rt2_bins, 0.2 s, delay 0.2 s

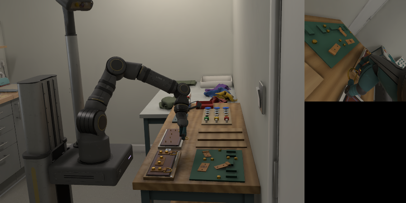R 425 121 53, 1 0 -100, 0 -100 0, 21, tips 14 16 91, 14 61 92, 5 38 53. Base. Camera 585 -1309 546, -19 96 -22, 98 19 -6

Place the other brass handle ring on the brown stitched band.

0 124 134 119 128 128 128 235 128 128 128 128 128 128 128 128 128 128 128 128
